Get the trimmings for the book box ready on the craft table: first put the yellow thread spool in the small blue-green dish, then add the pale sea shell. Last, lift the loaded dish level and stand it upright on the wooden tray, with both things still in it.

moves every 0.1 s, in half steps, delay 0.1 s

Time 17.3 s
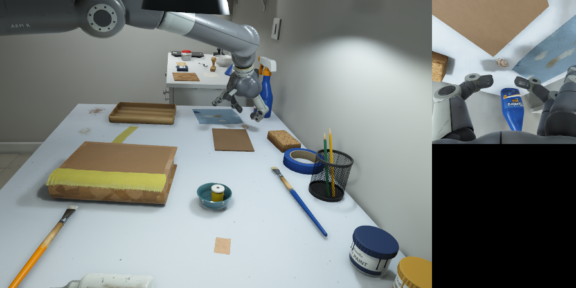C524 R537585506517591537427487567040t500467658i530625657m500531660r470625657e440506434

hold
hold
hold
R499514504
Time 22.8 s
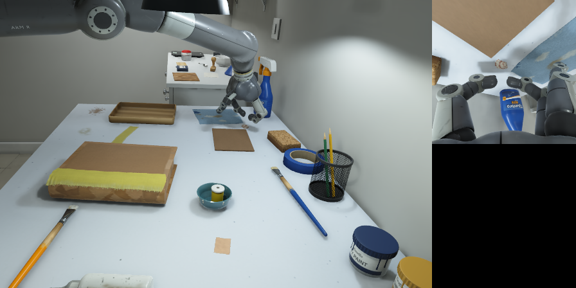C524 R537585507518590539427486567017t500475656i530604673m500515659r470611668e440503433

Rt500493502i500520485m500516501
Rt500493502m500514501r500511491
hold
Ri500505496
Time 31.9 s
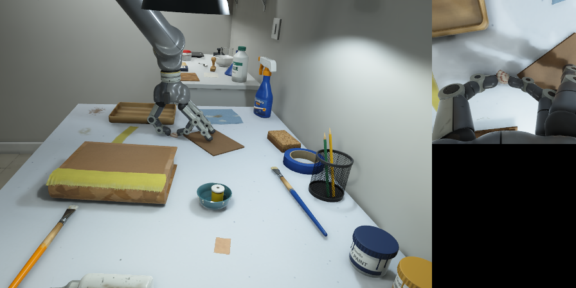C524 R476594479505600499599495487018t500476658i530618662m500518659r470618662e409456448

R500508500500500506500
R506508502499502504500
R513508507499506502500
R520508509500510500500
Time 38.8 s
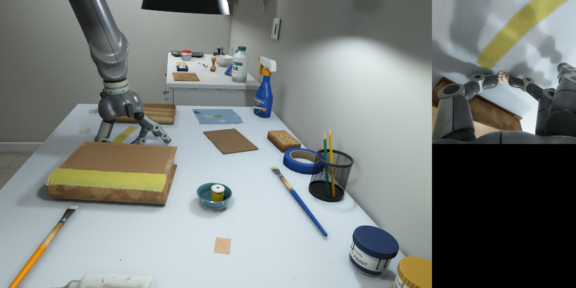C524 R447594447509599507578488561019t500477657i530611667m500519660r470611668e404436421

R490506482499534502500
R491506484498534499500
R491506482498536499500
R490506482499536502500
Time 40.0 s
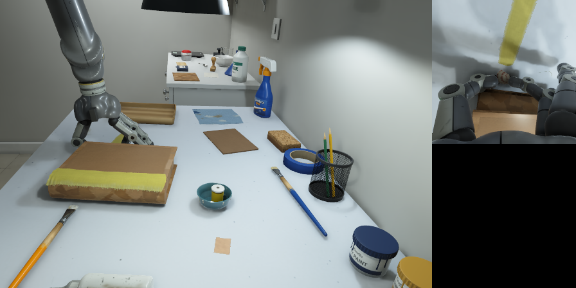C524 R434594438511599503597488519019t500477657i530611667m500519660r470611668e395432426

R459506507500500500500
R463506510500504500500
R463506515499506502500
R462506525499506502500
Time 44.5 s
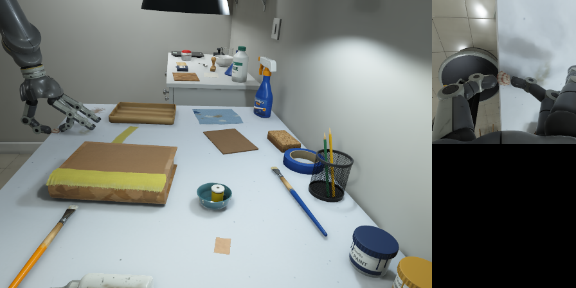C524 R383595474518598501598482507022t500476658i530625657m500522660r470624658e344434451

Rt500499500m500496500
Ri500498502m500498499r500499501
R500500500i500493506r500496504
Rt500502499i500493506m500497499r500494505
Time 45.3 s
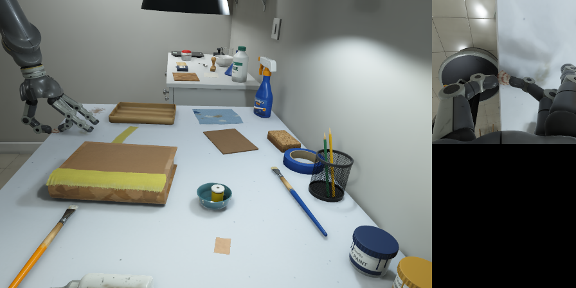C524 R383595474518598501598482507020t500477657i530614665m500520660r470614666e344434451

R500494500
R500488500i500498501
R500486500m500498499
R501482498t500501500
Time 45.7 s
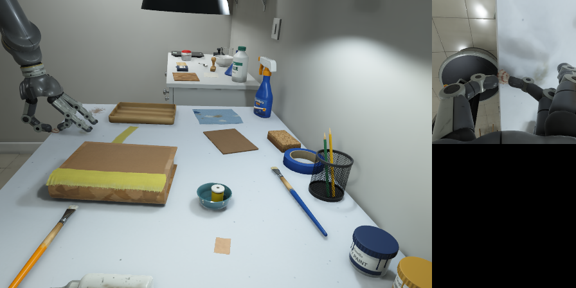C524 R383593474518598502598482507017t500478657i530611667m500518659r470611668e343433450

R503474499t500503501i500514489m500498501r500514489
R503464497t500504501m500496501
R508450494t500505501
R513438492499498502500t500505500m500495500
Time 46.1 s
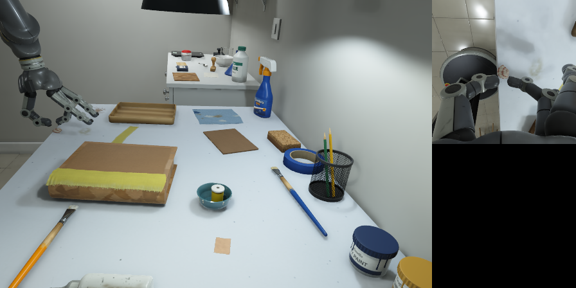C524 R384586474517598502598482507011t500481658i530622659m500515660r470621660e340428441

R527434484t500504500i500502499m500495500
R524458485497500501500t500504500m500495500
Rt500504500m500495500
Rt500504500
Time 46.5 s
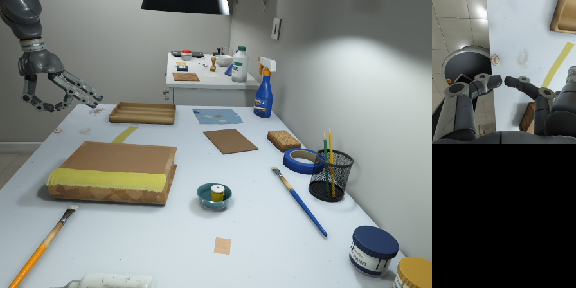C524 R388575471516599502598484508002t500485658i530626656m500510660r470623659e342423431

Rt500505499
Rt500501499
R500504500500498500500t500499499i500499501m500499499
R497512503500494500500t500492501m500507500
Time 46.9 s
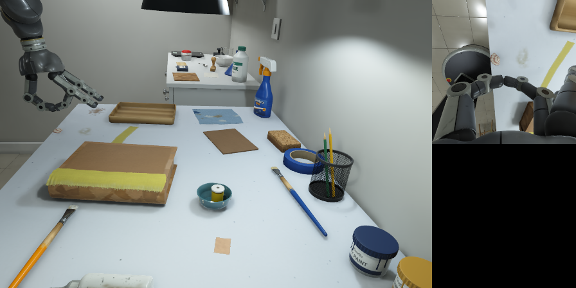C524 R388575471516599501598484508000t500488658i530625657m500508661r470623659e341424432

R495520502502488501500t500485500m500518500r500502498
R494524504501484503500t500481501i500500499m500522500
R494526506499482502500i500500499
R493526508499482502500i500501499r500503497
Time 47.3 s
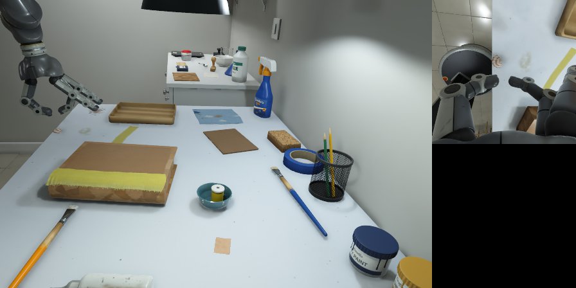C524 R387579472515599503597484516024t500475659i530624658m500523660r470623659e343425435

R491526507501482503500
R494524506501484503500t500498500
R494522504499486502500t500499499
R494520504500488500500t500500499
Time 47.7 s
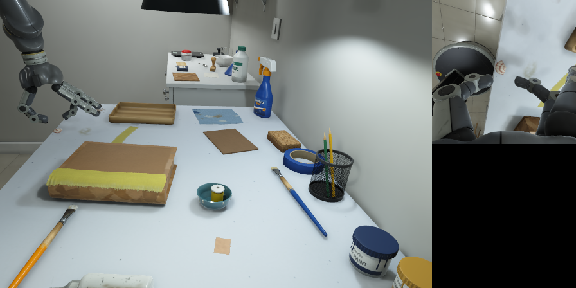C524 R385586474514599504594486530041t500467659i530625657m500531660r470623659e348428442

R497518503502490501500
R497516501502492501500
R497514501
R497512501499498502500
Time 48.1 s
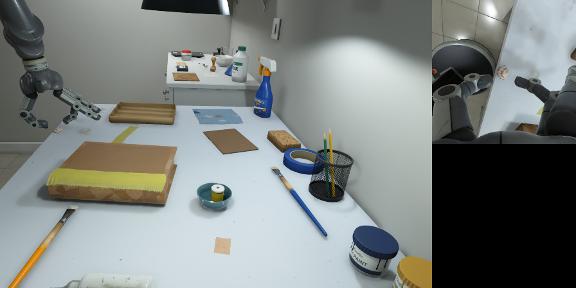C524 R384590474513599505592486537041t500467658i530625657m500531660r470623659e351430445

R500512500
R502514501
R500514500
R500512500
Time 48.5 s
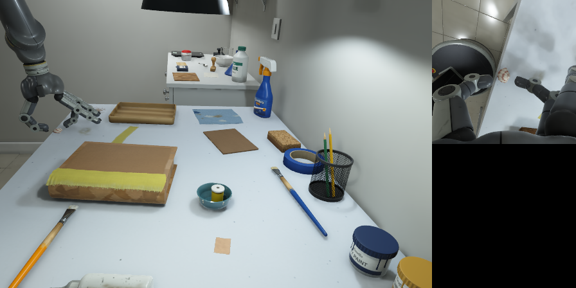C524 R384593475513599505592486537041t500467658i530625657m500531660r470623659e353431448

R501510498
R496506499
R494502498
R494498498
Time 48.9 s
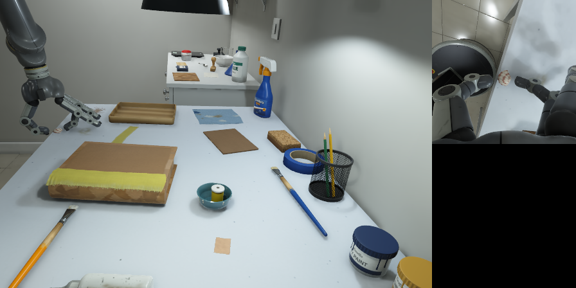C524 R384595475512599505592487538041t500467658i530625657m500531660r470623659e354432449

R495498496
hold
hold
hold
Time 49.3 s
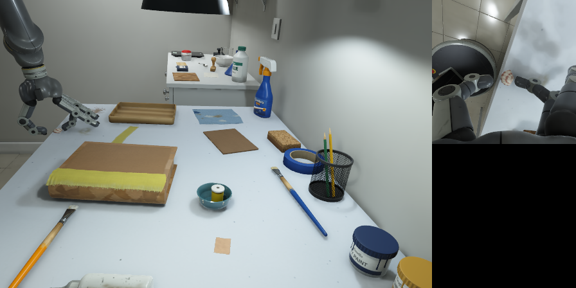C524 R383594474512599505592486537041t500467658i530625657m500531660r470623659e354432448

Rt500506500m500495500r500502498
hold
Rm500495500
Rt500503500m500495500
Rt500502500m500495500
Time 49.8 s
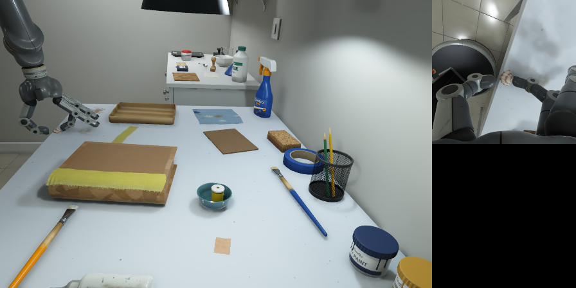C524 R383594474512599505592487537030t500472658i530625657m500525660r470622660e354432448

Rt500503500m500495500
Rt500503500m500495500
Rt500504500m500495500
Rt500504500m500495500
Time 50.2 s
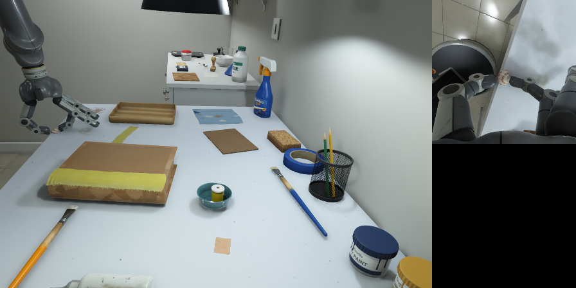C524 R383594474512599505592487537022t500475658i530625657m500520660r470622660e354432448

Rt500499500m500499500
Rt500501498i500497503m500497498r500501499
Ri500493506r500499501
Rt500502499i500493506m500496498r500498502
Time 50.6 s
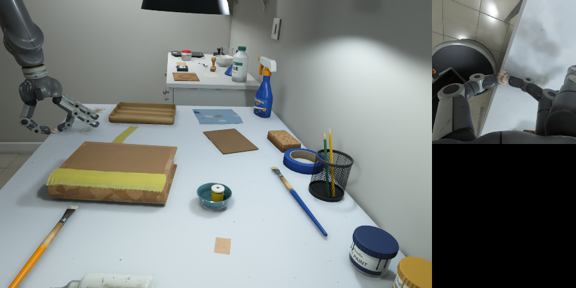C524 R383594474512599505592487537019t500476658i530622659m500518660r470620661e354432448

Rr500498502
Ri500495504r500498502
Rr500498502
hold
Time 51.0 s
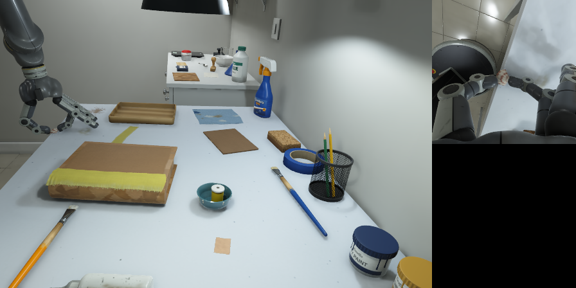C524 R383594474512599505592487537019t500476658i530615665m500518660r470618663e354432448

R502500501t500502500i500498501m500496499r500498501
R502496501i500498502r500499501
R504494501i500497502m500496498r500499500
R506490500t500503499i500496502m500496498
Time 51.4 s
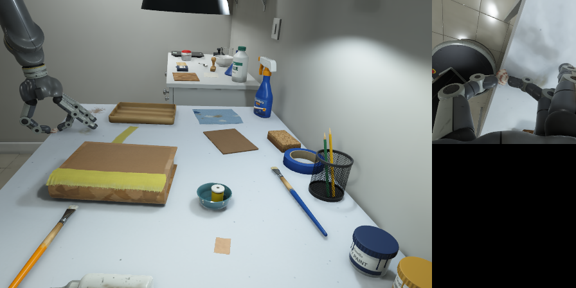C524 R383594474512599505592487537018t500476658i530613667m500517660r470613667e354431448

R510488501i500498501r500501499
R510486501i500497502
R513482500i500496503
R518478498
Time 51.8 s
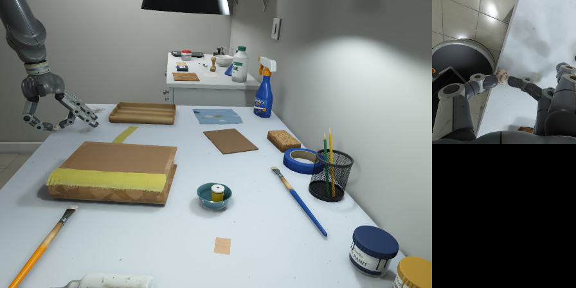C524 R386590474512599505592487537017t500476658i530608669m500517660r470609669e353430445

R524472493498502499500
R531464490i500500499
R541456487496504499500
R552452480i500499500m500495498
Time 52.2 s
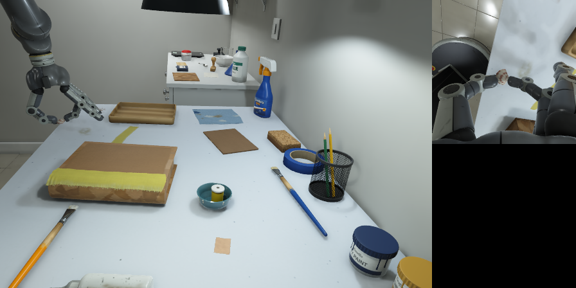C524 R393583472513599504592487536017t500476658i530606670m500517660r470609669e353426438

R562452473496504501500
R572458464494504500500
R577466457494504500500
R577476451494506500500
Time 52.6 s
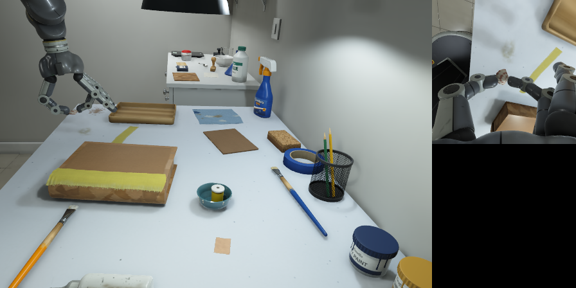C524 R408573465512599500593488534017t500476658i530605671m500517660r470609669e357422429

R578484447
R580488447494504498500
R579490445494506498500
R577492444494504500500
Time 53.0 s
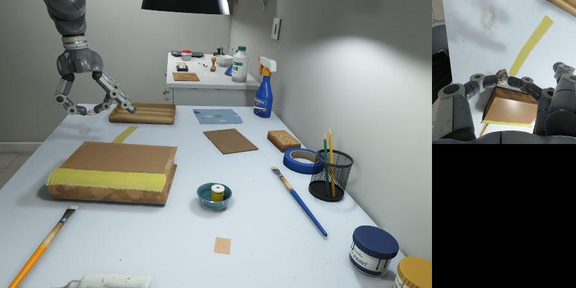C524 R425570453512599497595489531017t500476658i530605671m500517660r470609669e364422428

R577492444496504501500
R579494445496504499500
R577496442494504498500
R577498442494504498500
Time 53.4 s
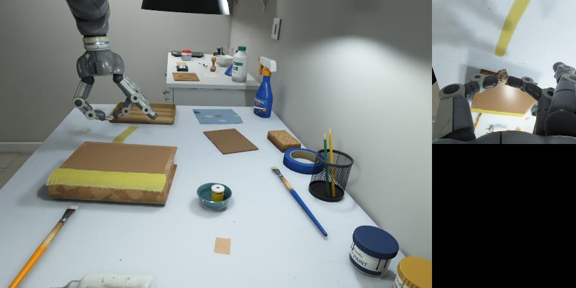C524 R440569442512599494595491529017t500476658i530605671m500517660r470609669e370424428

R577498442496506501500e543518515
R577500442496506501500
R575500442496504499500
R575500442496504499500
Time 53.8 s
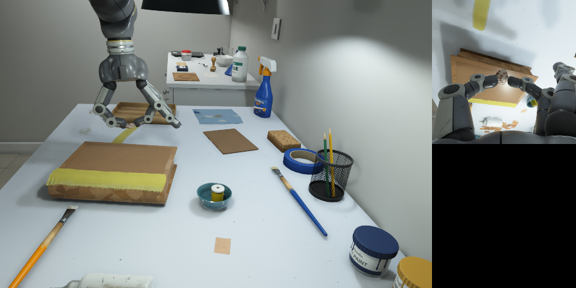C524 R457569429511599490596492525017t500476658i530605671m500517660r470609669e381428431

R575500442494504500500
R577500442494504500500
R577500442496504499500
R576498440496504499500
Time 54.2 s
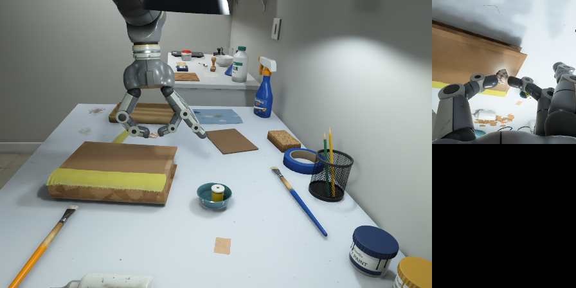C524 R474569416510599486597494523017t500476658i530605671m500517660r470609669e393433432

R575500442496504499500
R577500442496504499500
R575504444496504499500
R570510446496504499500
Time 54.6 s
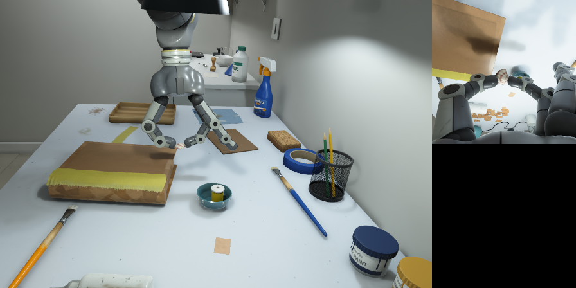C524 R491569403509598483598495520017t500476658i530605671m500517660r470609669e405440430

R561518453496504499500
R549526462
R537532473
R526532481
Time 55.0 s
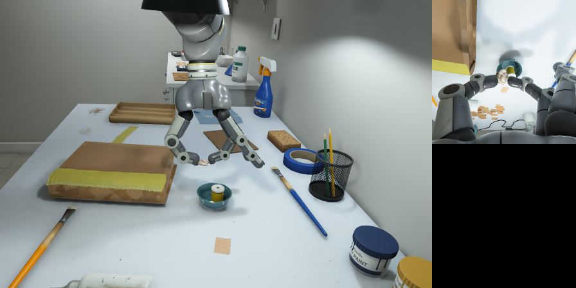C524 R503574394508598481598495517017t500476658i530605671m500517660r470609669e417449427

R515524488
R505512498
R500502500
hold
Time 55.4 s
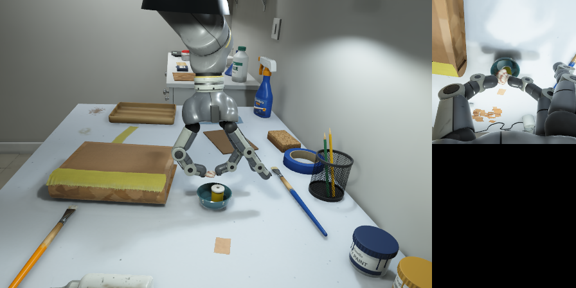C524 R506578392509598481598495518017t500476658i530605671m500517660r470609669e422454426

hold
R499508502
R499518504
R497526503
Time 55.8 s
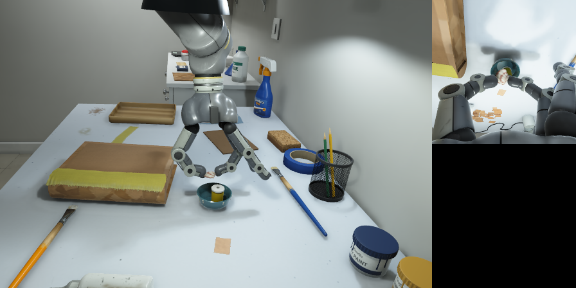C524 R506580392509598481598494518017t500476658i530605671m500517660r470609669e422454426

R497528501
R500524500
R502518501
R500512500
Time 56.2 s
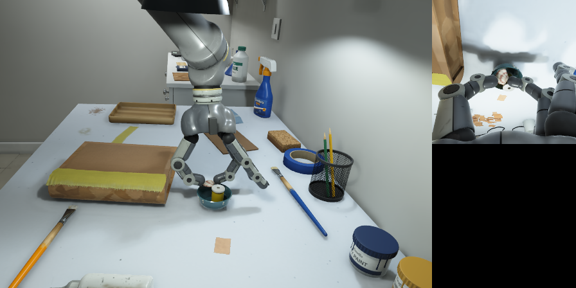C524 R506585392509598481598495518017t500476658i530605671m500517660r470609669e424457426

hold
hold
hold
Rt500502500m500496498r500503498
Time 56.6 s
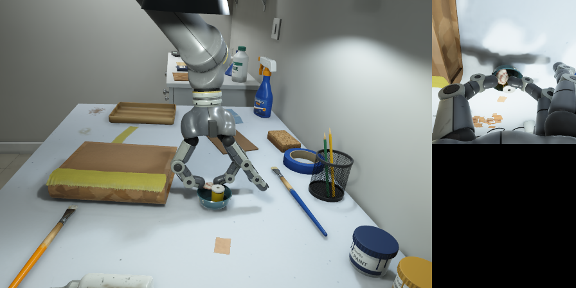C524 R506586392509598481598494518017t500476658i530605671m500517660r470609669e424457426

Rt500501500m500499499r500501499
Rt500499500m500501500r500501500
Rt500498500m500502500
Rt500496500m500504500r500499501
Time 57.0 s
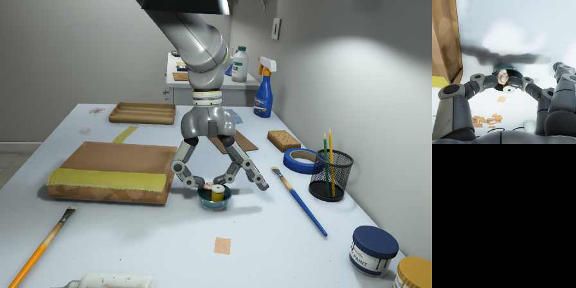C524 R506586392509598481598494518019t500475658i530605671m500518660r470611668e424457426

Rt500495500m500505500r500499501
Rt500492500i500510494m500511500r500507495
Rt500495500i500513491m500509500r500511492
Ri500514490
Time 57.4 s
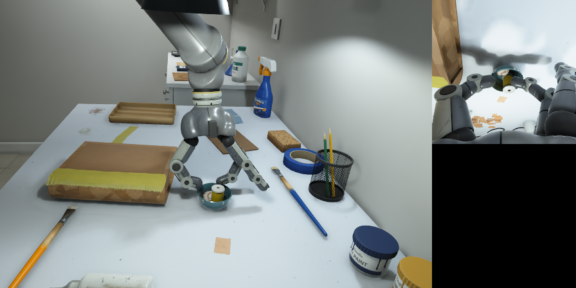C524 R506586392509598481598494518033t500470658i530610668m500526660r470613667e424457426

Ri500510492r500506495
Ri500507495r500506495
Ri500504497
Ri500502498r500503497
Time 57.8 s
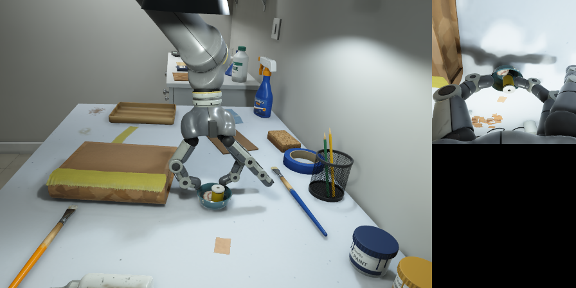C524 R506586392509598481598494518038t500468658i530624658m500530660r470623658e424457426

R500498500
R500496500r500501499
R500488500r500504496
R500480500499500502500
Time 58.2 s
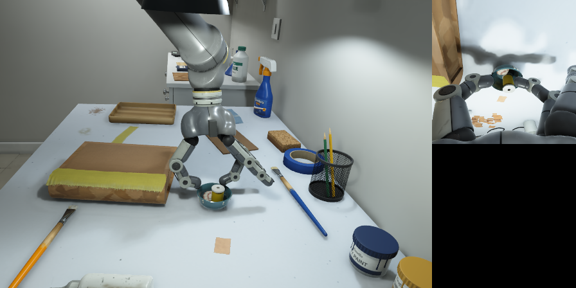C524 R506585392509598481598494518038t500468658i530624657m500530660r470622660e424457426

R501470498r500504496e491492507
R503464497499502502500r500504496
R506458494499502504500
R510458491498502506500
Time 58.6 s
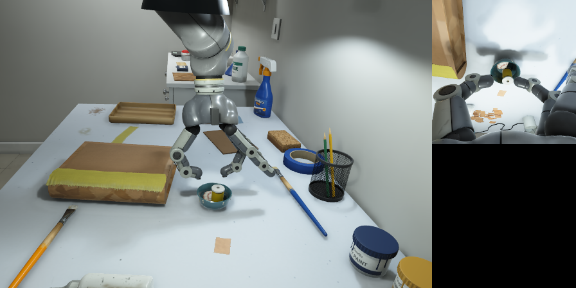C524 R506578392508598480598496517038t500468658i530624657m500530660r470622659e422455427

R510466491500502506500
R506476494500500506500
R506486496
hold
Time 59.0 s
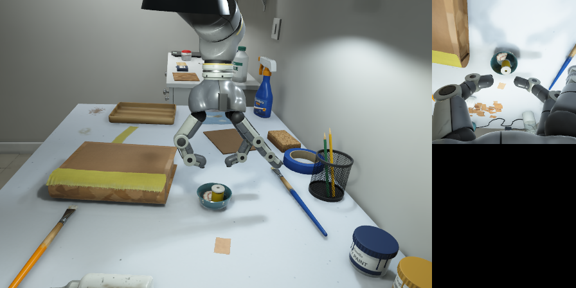C524 R508571390504598480599500517038t500468658i530624657m500530660r470622659e422454425

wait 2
Rr500503497
Rt500494507i500496504m500506506r500499501
Rt500476518i500485512m500526517r500493506
Rt500454519i500475517m500547518r500482512
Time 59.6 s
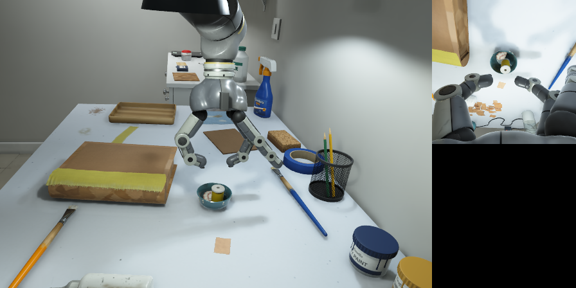C524 R508571390503598480599500517056t500460667i530620661m500539669r470619662e423455425

Rt500452510i500475515m500550509r500474515
Rt500467502i500480510r500481511
Rt500484498r500487506
Rt500491497m500505499
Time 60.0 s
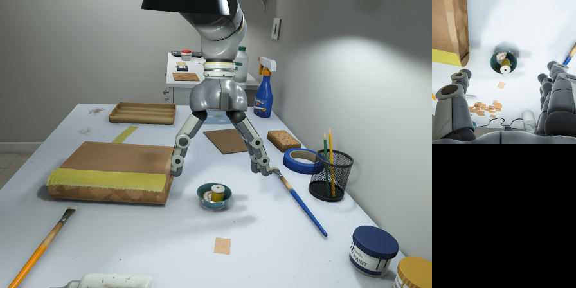C524 R508571390503598480599500517150t500414678i530594677m500588678r470596676e423455425

hold
Rt500501498i500495500m500495500r500494500
R500508500t500511499i500487500m500487500r500487500
R500516500t500512500i500488500m500488500r500488500
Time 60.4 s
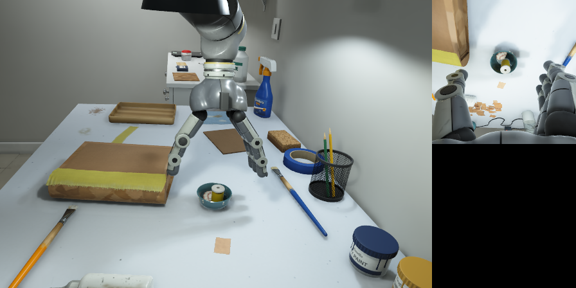C524 R508571390504598480599500517151t500412676i530587678m500586678r470587678e423455425

R500520500t500510500i500489500m500489500r500489500
R500520500t500507500i500488500m500489500r500489500
R500520500t500506500i500488500m500489500r500489500
R500520500t500506500i500488500m500489500r500489500
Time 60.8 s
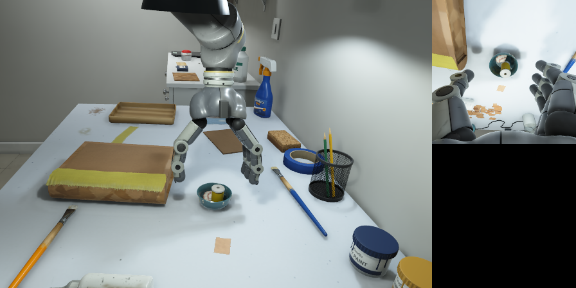C524 R508576390503598480599500517123t500424676i530570678m500570678r470571678e424456425

R498518499t500507500i500488500m500489500r500489500
R498518499t500508500i500495500m500495500r500491500
R501520498t500509500i500495500m500495500r500496500
R501520498t500509500r500497500
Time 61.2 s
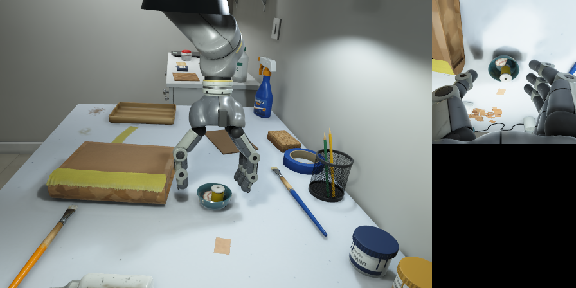C524 R508580390503598480599500517104t500432676i530559678m500560678r470559678e426458426

R500520500t500499500i500498500m500499500r500499500
R500520500t500505500i500495500m500495500r500494500
R500518500i500499500m500499500r500499500
R500518500i500499500m500498500r500499500
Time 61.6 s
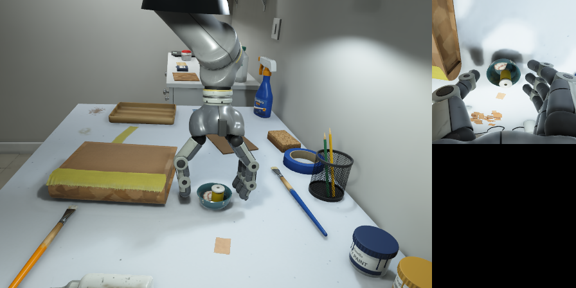C524 R508584390503598480599500517095t500437676i530555678m500556678r470555678e427461426

Rt500511500i500496500m500495500r500496500
R500504500t500502500i500502500m500501500r500501500
hold
Ri500503500
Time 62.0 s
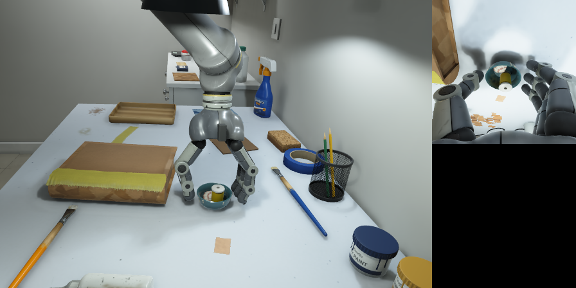C524 R508587390503598480599500517089t500443676i530556678m500556678r470555678e428462426

Rt500503500i500495500m500495500r500496500
Ri500495500m500495500
Ri500495500m500495500r500495500
Rt500504500i500495500m500495500r500495500
Rt500504500i500495500m500495500r500495500
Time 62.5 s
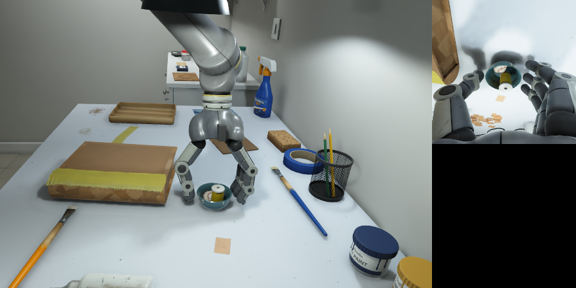C524 R508586390503598480599500517083t500445676i530552678m500551678r470551678e428462426

Ri500495500m500495500r500495500
Rt500504500i500495500m500495500r500495500
Rt500505500i500495500m500495500r500495500
Ri500495500m500495500r500495500
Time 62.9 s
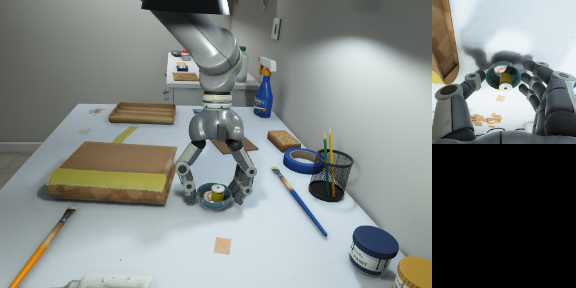C524 R508586390503598480599500517073t500449676i530546678m500546678r470546678e428462426

Rt500505500i500495500m500499500r500495500
Rt500500499i500495500r500495500
Ri500495500r500495500
Ri500495500r500494500
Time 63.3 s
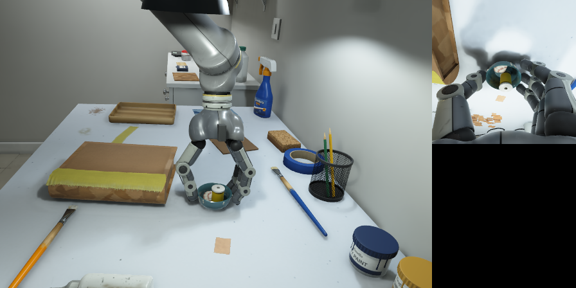C524 R508586390503598480599500517070t500451676i530539678m500545678r470539678e428462426

Ri500495500r500494500
Ri500495500r500499500
Ri500495500
Ri500495500
